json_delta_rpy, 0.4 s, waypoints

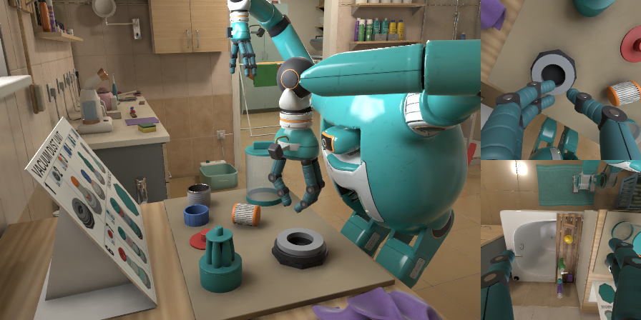R 320 -303 336, 0 0 -100, 0 100 0, 126, tips 0 -75 146, 12 74 147, -12 74 147. L 459 262 124, 1 0 -100, 45 -89 0, 15, tips 0 16 145, 12 -16 146, -12 -16 146. Base. Camera 814 835 417, -37 -88 -30, -92 40 -3

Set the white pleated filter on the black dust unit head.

{"right": {"position": {"x": -0.4, "y": 0.4, "z": 0.3}}, "left": {"position": {"x": -0.3, "y": 0.4, "z": 2.0}, "rotation": {"roll": 0.1, "pitch": 0.0, "yaw": -0.1}, "grip": 0.33, "thumb": {"thumb_x": 0.0, "thumb_y": 16.6, "thumb_z": 0.0}, "index": {"index_x": 0.0, "index_y": -16.2, "index_z": 0.1}, "middle": {"middle_x": 0.0, "middle_y": -16.2, "middle_z": 0.1}}, "base": {"forward": -0.2, "left": -0.1, "turn_left": 0.0}}
